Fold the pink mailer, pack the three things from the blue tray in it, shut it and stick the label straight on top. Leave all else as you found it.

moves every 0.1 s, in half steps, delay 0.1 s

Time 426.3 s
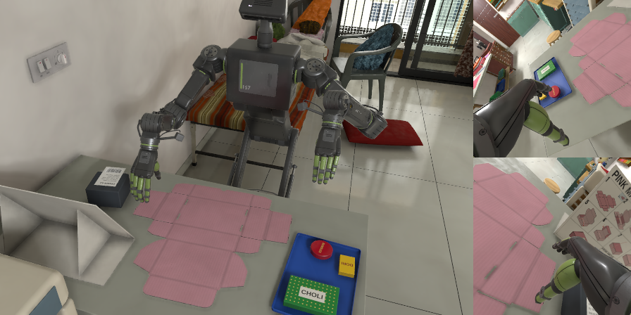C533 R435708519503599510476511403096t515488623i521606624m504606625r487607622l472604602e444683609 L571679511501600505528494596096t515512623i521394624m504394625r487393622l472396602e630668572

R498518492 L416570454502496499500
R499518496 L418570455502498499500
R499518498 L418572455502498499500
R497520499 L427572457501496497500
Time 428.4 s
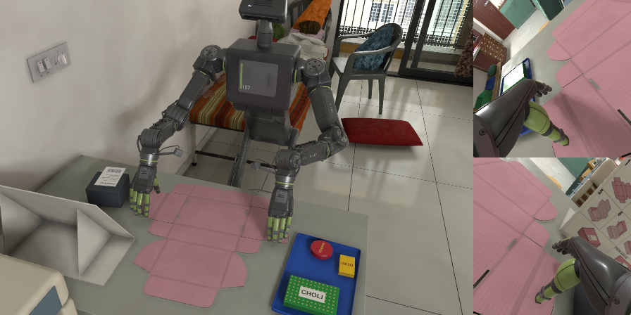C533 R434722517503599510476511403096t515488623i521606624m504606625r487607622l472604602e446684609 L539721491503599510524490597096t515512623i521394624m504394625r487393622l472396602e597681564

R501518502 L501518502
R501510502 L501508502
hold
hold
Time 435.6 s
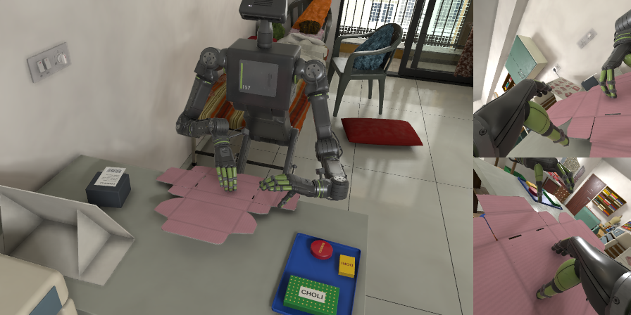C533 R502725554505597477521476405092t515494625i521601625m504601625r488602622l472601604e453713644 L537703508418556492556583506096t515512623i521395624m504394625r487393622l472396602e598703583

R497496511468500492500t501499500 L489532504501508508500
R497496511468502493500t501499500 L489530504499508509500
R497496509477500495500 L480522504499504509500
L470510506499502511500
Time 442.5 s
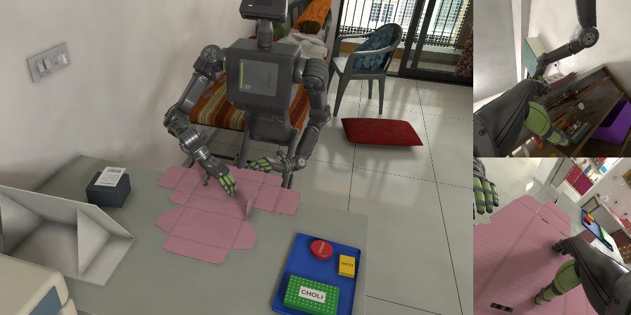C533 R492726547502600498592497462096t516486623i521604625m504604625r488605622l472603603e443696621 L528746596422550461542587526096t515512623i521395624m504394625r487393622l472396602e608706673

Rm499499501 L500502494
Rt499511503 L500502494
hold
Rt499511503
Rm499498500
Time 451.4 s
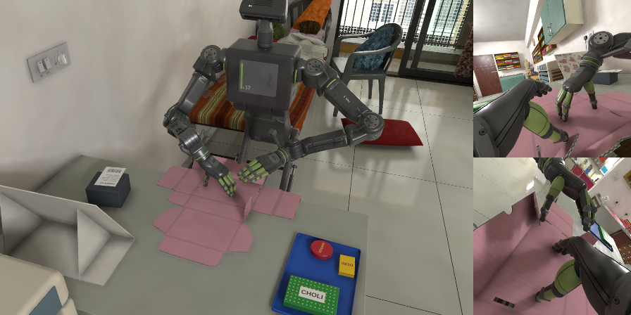C533 R492726546502600498593498462096t515489623i521604625m504604625r488605622l472603603e443695621 L516710546426565482535559573096t516506624i521395624m504394625r488393622l472397603e633671575

hold
hold
Rt506504501 L501498502
Rt506505501
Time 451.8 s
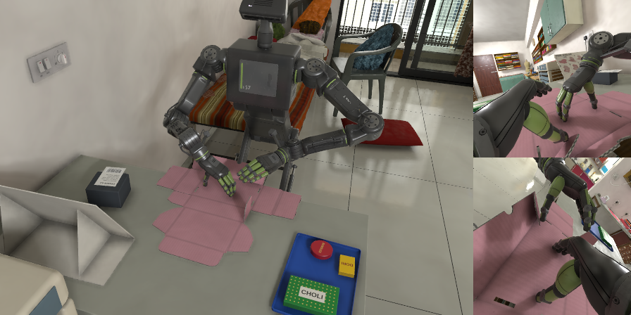C533 R492726546501600498593498462096t515489622i521604625m504604625r488605622l472603603e443695621 L516710546426565482535559573096t516507624i521395624m504394625r488393622l472397603e633671575

Rt504506501
L498498501
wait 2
L502496468495514497500
Rt504506502 L506492441492526494500
L515494449494524494500t499503500
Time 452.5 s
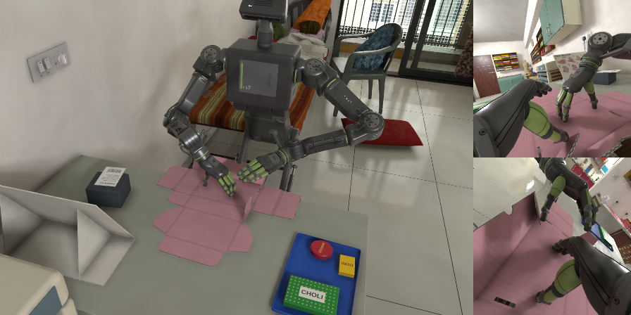C533 R492726547501600498593498462096t515489622i521604625m504604625r488605622l472603603e443695621 L516710544426565484538560571096t517507624i521395624m504394625r488393622l472397603e633670575

L519496473494516496500t499505499
L519496487496512499500
Rm501500500 L517498488497510497500e512536532
L517502486496510495500
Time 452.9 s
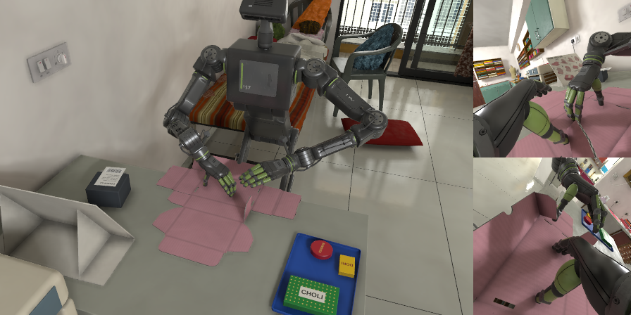C533 R492726546502600498593498462096t515488622i521604625m504603625r488605622l472603603e443696621 L520709536426567492549561562096t516511623i521395624m504394625r488393622l472397603e636671578

L524500490495512497500e505568555
L549498501495512497500e515558567
R496508508t504505501i500502500m501501501r500501500l500501499 L556484509494512500500e524524555
R490472503500506494500m500502501 L530462509496506499500e523480513
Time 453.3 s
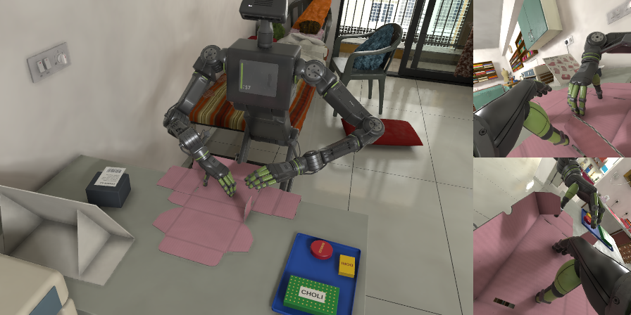C533 R492726546501600499593498462096t515489622i521604625m504604625r488605622l472603603e443695621 L529709535428569497557562554096t516512623i521395624m504394625r488393622l472397603e640684592

R487444500500508494500r500501500 L501448504499500498500e517456482
R489454499t499498500 L492464502e506478487
Rt497496500m500500499 Le494516508
R499496503 L499498504e489536518
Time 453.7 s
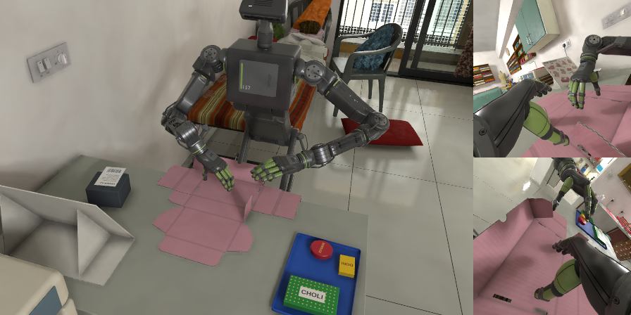C533 R490719546503600499591496459096t518493623i521606624m504606626r488606622l472604602e441693620 L531702535428570497558562553096t516512623i521395624m504394625r488393622l472397603e642678590

Rt498498500 Le485540520
Le480544521
L496498501e474548523
R489482506499506496500t500499500m500501500r500501500l500501500 L490494508499500492500m500501500r500501500l500499500e480530509
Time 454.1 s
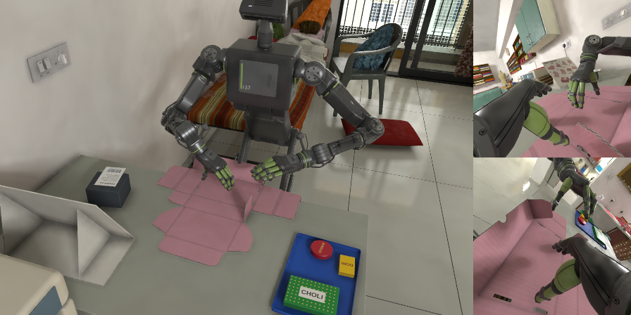C533 R490718546504600499591496459096t515488623i521605624m504605625r488606622l472604602e441693620 L531702536428570497558562553096t516512623i521395624m504394625r488393622l472397603e638689596

R468456512499518490500 L480482515498496482500e493496484
R452444520499524485500 L471474520496492474500t499499501i500501501m500502500r500502500l500501500
R447454524500526481500 L467478521495492472500
R446464528501528479500 L466484519496490470500t500498501i500502501m500502500r500502500l500501501
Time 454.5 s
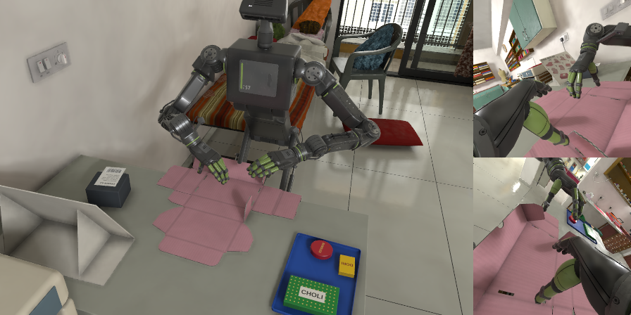C533 R484711548510599498585490449096t515487623i521605624m504606625r488607622l472605602e437693624 L528700538437578495564555554096t515512623i521395624m504395625r488394622l472397603e636689593

R447468530499528479500 L468488519496490470500
R450472533497526478500 L468492519496490470500t500498501i500502501r500502500l500501501
R454476538496526476500 L468496519498490469500m500501500
R455480544494524477500 L468500519498492469500t500497501m500502500
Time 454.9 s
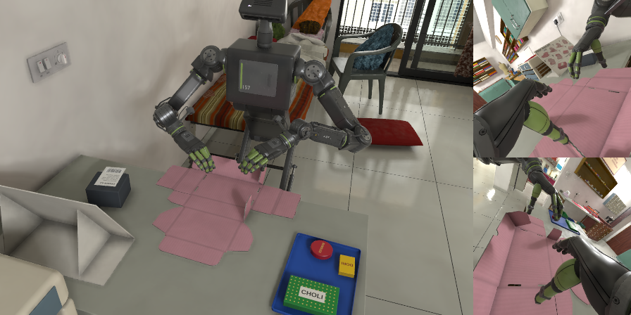C533 R474704554525597493570477433096t515487623i521605624m504606625r488607622l472605602e430696637 L522698542457590489571541557096t515510624i521397625m504397625r488396622l472398603e626693586

R457484550490522476500 L468506517501494470500t500491502i500504501m500504500r500501500
R461490555488522477500 L470512516502494474500t501488503i500506502m500505501l500501500
R466494557486520475500 L473518513505496475500t500501500i500500499m500500501
R469494559486518475500 L474530511508498479500i500498499m500498500
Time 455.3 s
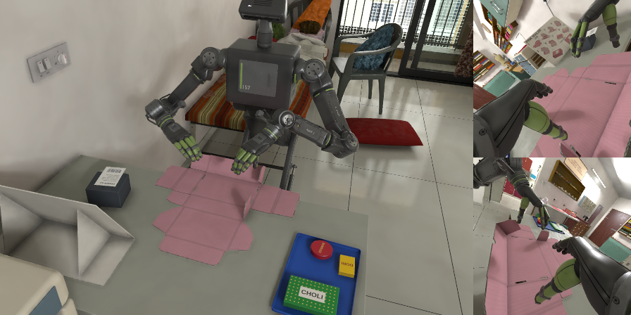C533 R464700564540590480551460424096t515487623i521605624m504606625r488607622l472605602e427700657 L515700545478597487575525562086t515502626i521401626m504401625r488398622l472399604e611694577

R469496559486518475500 L473542509510500480500t500507498l501502501
R473500559484518476500 L475550508513500483500
R477506560484518476500 L479556507512500486500
R497522549487514481500 L489558504508500491500
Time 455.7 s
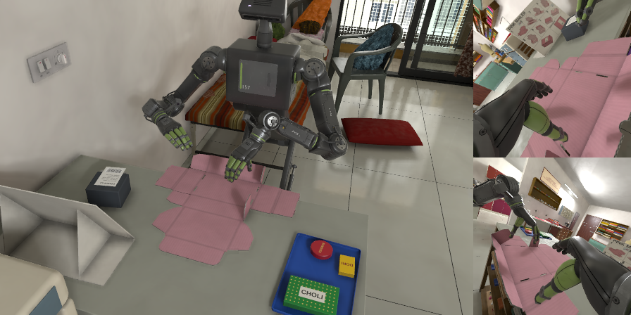C533 R458699576552577463531443424096t515487623i521605624m504606625r488607622l472605602e434704679 L510709547494600495577508564093t515507624i521399625m504399625r488398622l473401605e600695574

R533548529492506490500 L496560501l500499500
R544550511496502495500 L503548501
R526526502 L504522501l499498499
hold
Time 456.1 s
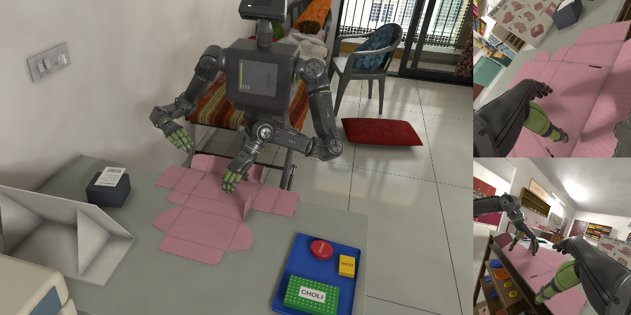C533 R462707583556569454520435426096t515487623i521605624m504606625r488607622l472605602e447710690 L508721548498600499577502564094t515507624i521399625m504399625r488398622l473400605e599698577

L500498500
hold
R503498501
hold
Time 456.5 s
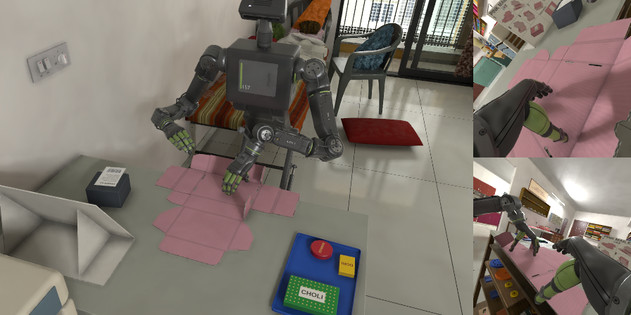C533 R463708583556569454520435426096t515487623i521605624m504606625r488607622l472605602e448710690 L508722548498600499577503564094t515507624i521399625m504399625r488398622l473402605e599698577

R504498501 L504498501
R504500501
hold
R502498499
hold
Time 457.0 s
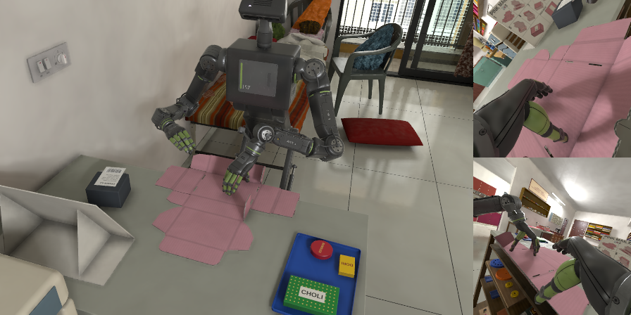C533 R463708583556569454520435426096t515487623i521605624m504606625r488607622l472605602e448710690 L508722548498600499577503564094t515507624i521399625m504399625r488398622l473402605e599698578

hold
L497510505499498498500
L494520508499496498500
L494524506500496500500
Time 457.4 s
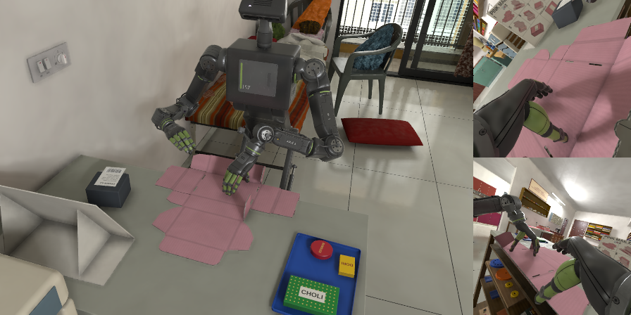C533 R463708583556569454520435426096t515487623i521605624m504606625r488607622l472605602e448710690 L508723548498600498577502564094t515507624i521399625m504399625r488398622l473402605e599699578

R506504500 L499522503
R532530488503498501500 L503522503
R552550473 Lt502497501
R536528457 Lm501498501
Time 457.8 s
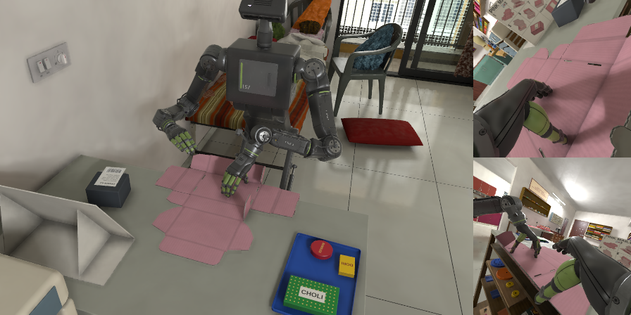C533 R467712582556570456521436426096t515487623i521605624m504606625r488607622l472605602e451712688 L507724548498600498575503566095t513509623i521399625m503400625r488398622l473402605e598700579

R507496443 Lt503497501
R486482433501504497500 Lt503497501
R479486429503508497500t499501500 Lt503496501m501498501
R487492427503512497500 Lt504496502
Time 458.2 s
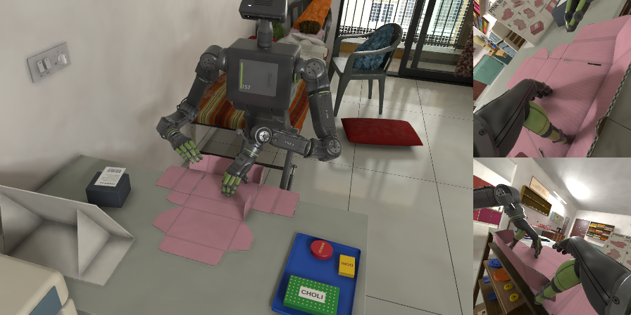C533 R469713571557569455519436425096t516487623i521605624m504606625r488607622l472605602e449714679 L507724548498600498575503566095t514509624i521399625m503400625r488398622l473402605e598700579

R501498426503514495500 Lm502497501
R523500436504516494500t499502501e528514451 Lt504495502
R546498447504518494500
R563496469504524492500t500503501
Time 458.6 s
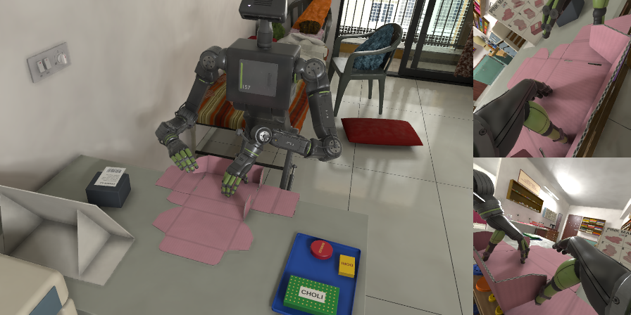C533 R471712554554569452508439421096t515487623i521605624m504606625r488607622l472605602e453717665 L507724548498600497575503566094t514509624i521399625m504400625r488398622l472401605e598700579

R569496492505530490500e579524516 Lm501496500
R564498523503532489500e583520547 Lt504495501
R554502541503530489500e580512564
R529502531502518493500e550504545 Lt504494501
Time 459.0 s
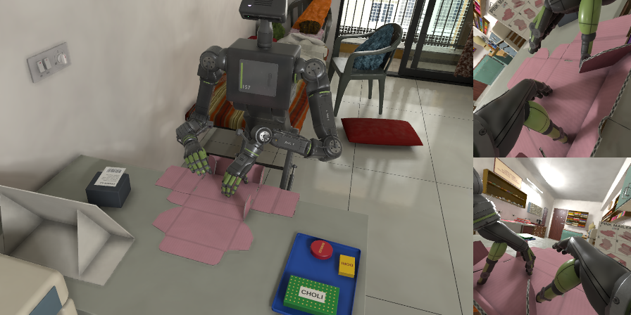C533 R485712555547567442486441421096t514490623i521605624m504606625r488607622l472605602e470721673 L507724548498600498575503566095t515509624i521399625m505399625r488398622l472401605e598700579

R508500510t501498500 Lt504494502m500496501
R497502499500500500500t502498500
Rt502497499
hold
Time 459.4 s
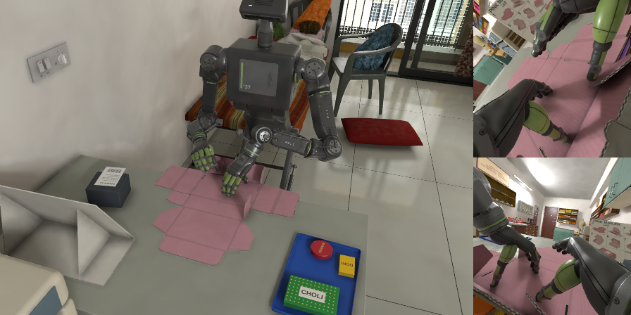C533 R487712557545566440481441421096t515489624i521605624m504606625r488607622l472605602e473721675 L507724548498600498575503566094t515508624i521399625m504399625r488398622l472401605e598700579

R499500498
hold
Rt500498500 Lt504494501m500496500
R479498480499488504500
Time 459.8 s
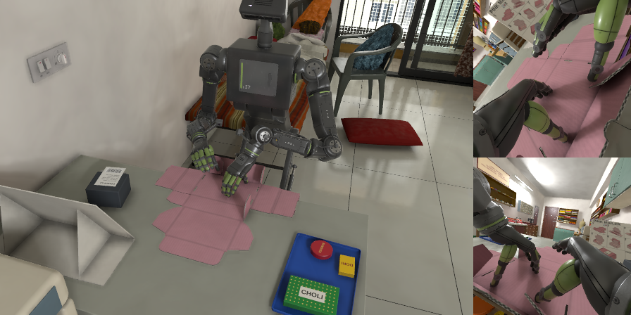C533 R487712557545566440481441421096t516488623i521605624m504606625r488607622l472605602e472721675 L507724548498600497575503566094t515508624i521399625m504399626r488398622l472401605e598700579

R450496455497470511500
R423496470496464514500e333450458
R412496508495466512500t500501500e366442495
R420488532491472511500
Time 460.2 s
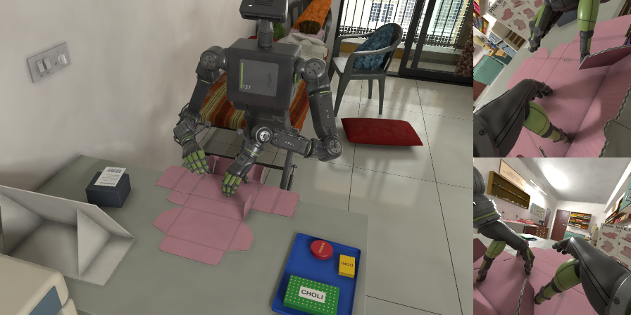C533 R478711552551568447499439421096t516487623i521605624m504606625r488607622l472605602e449715668 L507724548498600498575503566095t515508624i521399625m504399625r488398622l472400605e598700579

R432474537487478513500
R437464525484480516500 Lt505493502
R432456505478482518500t499500500 Lt505493502
R431456474475492519500 Lt505493502
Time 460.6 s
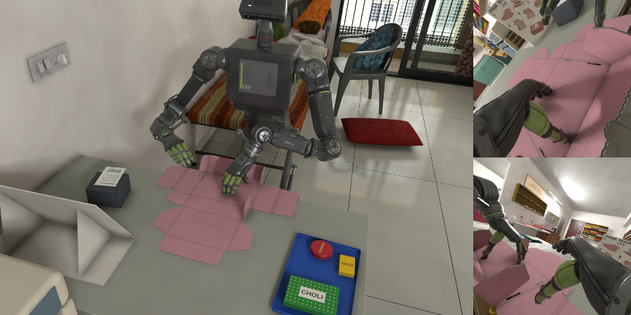C533 R462707560553569451520434428096t516488623i521605624m504606625r488607622l472605602e435706671 L507724548498600498575503566095t514508624i521399625m504399625r488398622l472400605e598700579

R435462443475506519500
R441468422476516516500 Lt505492502
R447474414477520514500
R465484438484516509500
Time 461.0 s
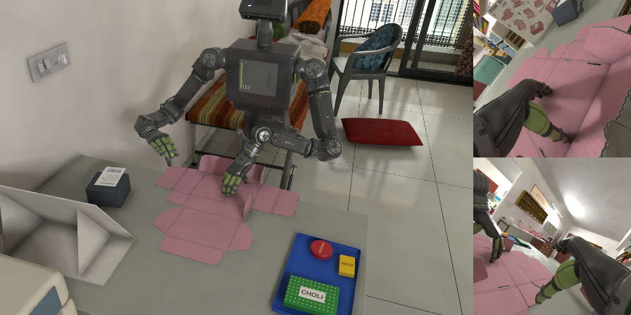C533 R447698549543565438529424441096t515487623i521605624m504606625r488607622l472605602e433705660 L507724548498600498575503566094t515508624i521399625m504399625r488398622l472400605e598700579

R484492471
hold
hold
hold
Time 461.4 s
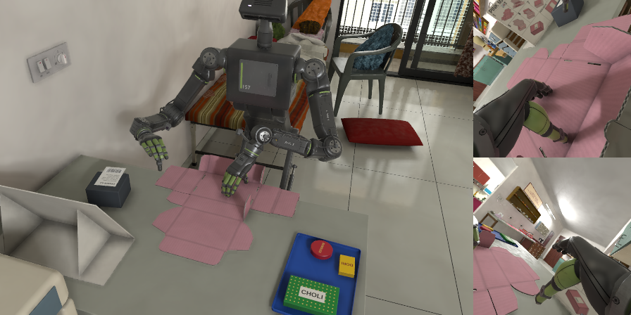C533 R442696540536562430529422445096t515487623i521605624m504606625r488607622l472605602e435705654 L507724548498600498575503566094t515508624i521399625m504399625r488398622l472400605e598700579

Lt505491502m501496500
hold
R499502496
hold
hold
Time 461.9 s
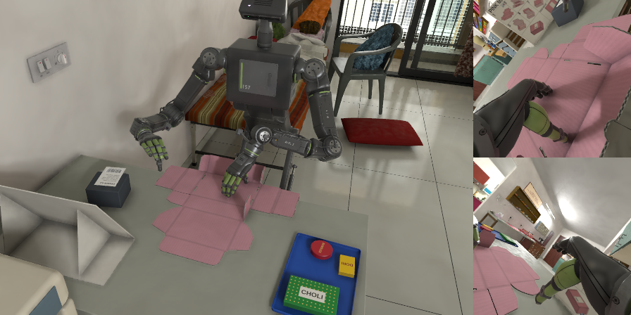C533 R442696540536562430528422445096t515487623i521605624m504606625r488607622l472605602e435705654 L507724548498600498575503566094t515508624i521399625m504398625r488398622l472400605e598700579

hold
hold
hold
hold
Lt505490502
hold
hold
Lt505491502
Lt505492502
Lm500497501
Lt505493502
hold
Lt505493502
hold
hold
hold
Lm500496500
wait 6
Lt506492502
hold
hold
hold
R501512491497498499500 L501510504499500503500
R503526482495494497500 L501500504496500506500
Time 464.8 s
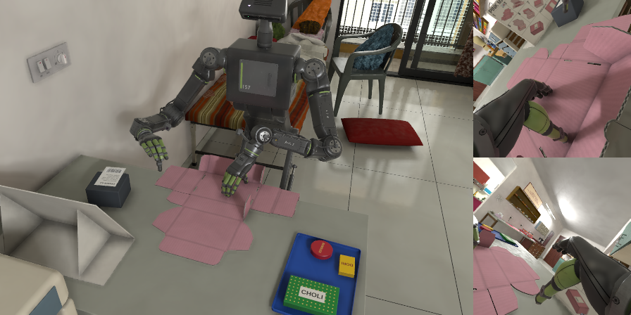C533 R442697539537561430528421446096t515487623i521605624m504606625r488607622l472605602e436706653 L507724549498600497576503565094t515507625i521399625m504397625r488398622l472400605e598700579

R504530480492492496500 L504496505490500514500
R505528482492492496500 L509496508483498520500t503495501e542510526
R506528487493494498500 L509494510478498524500t501497501m500503500
R508528491493494498500 L510494511479500526500t500498500
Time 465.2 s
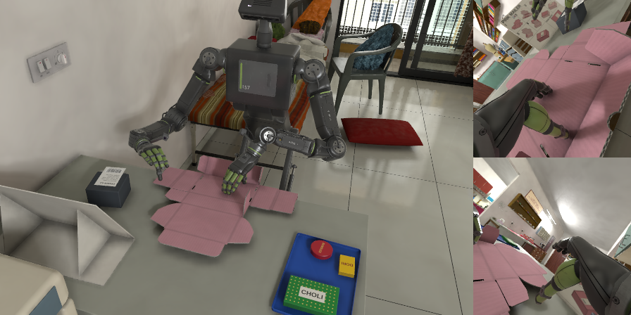C533 R442703535542557429529418451096t515487623i521605624m504606625r488607622l472605602e439707648 L508723549488599489574516565091t519503626i521399625m504395626r488398622l472400605e603701582

R508532493494492496500 L509494510479502526500t499500500
R509532495494494496500 L509496510478502524500t499501500m500501500
R510532497492494496500 L507496508478500524500t498502499
R513530496492494496500 L509498508480500523500t498503499
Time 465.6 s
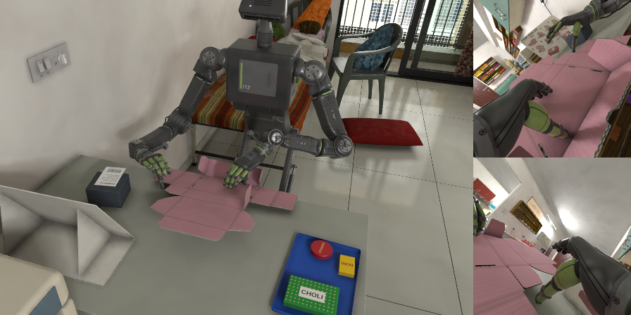C533 R445710534547552429529415457096t515487623i521605624m504606625r488607622l472605602e444708643 L508721550470592474570540560089t518503626i521399625m504398625r488398622l472400605e612704590

R520516491492496494500 L506500506488500514500t498503499
R529506486491498492500 Lt498504499
R535500484489500493500 Lt498504499
R533498485489500493500 Lt499504499
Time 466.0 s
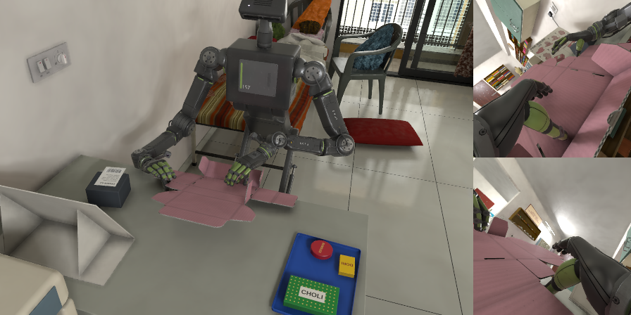C533 R451713531552543426525410465096t515487623i521605624m504606625r488607622l472605602e450710638 L509721551463587468565549557092t516506625i521399625m504398625r488398622l472400605e616707597

R520498491 L499502496507500489500
R508498499497500499500 L496504493518500479500t499502499
R501498502 L491502490524500475500
Rt501501501 L491504492523500474500
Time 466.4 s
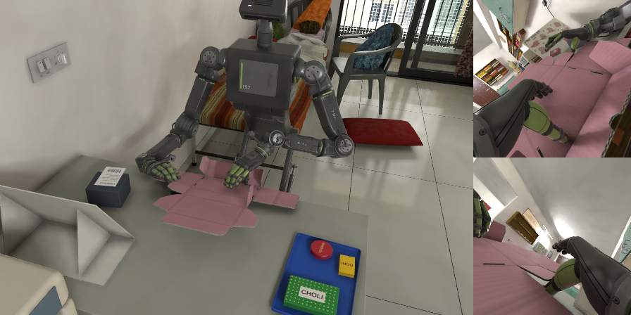C533 R453713530553540425523408467096t515487622i521605624m504606625r488607622l472605602e453710637 L508722550474594478571534562096t515509624i521399625m504398625r488398622l472400605e611704589

L492504494522500472500
R501496502 L494508496523500474500
R501494502 L494510494523500474500t500499501
R503492501 L496512495521500474500t500498501
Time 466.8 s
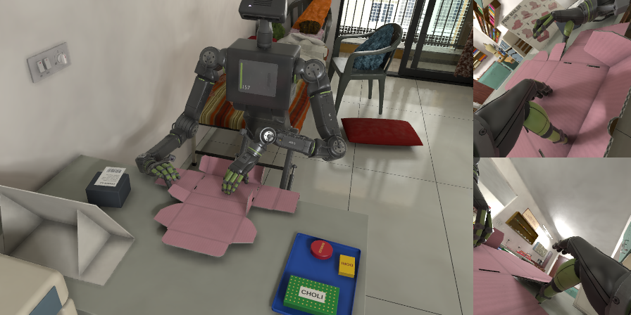C533 R453713530553540425523408467096t515488623i521605624m504606625r488607622l472605602e453710637 L507724549492599493575511565096t514510623i521399625m504398625r488398622l472400605e603701582

L497512499515500482500
R506490498503500501500t501501500 L502518499508500491500t500497501
R525468492508500504500e491502511 Lt500499500
R548448484511500509500 L505520503
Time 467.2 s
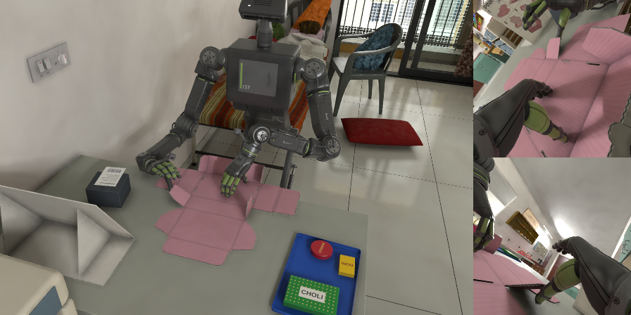C533 R454711529553542426524409466096t515487623i521605624m504606625r488607622l472605602e452710637 L506724548501600500576499565093t514507624i521399625m504400624r488398622l472400605e596698577

R566456476516502511500
R574474469521502514500 Lm500499502
R577500464522502516500t500500499
R571522466521502514500t501499499 Lt501500500i500499500m500498502
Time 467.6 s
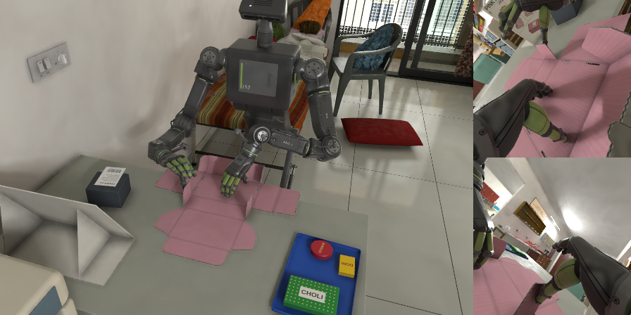C533 R468704524547556432532417454096t515487622i521605624m504606625r488607622l472605602e450709638 L507724548501600499576500565093t514507624i521399625m504400624r488398622l472400605e597699577

R562544471521500512500t500498499
R549554476519500513500t500497499 Lm500498502
R527538485t501498499 Li500501500
Lm500498503
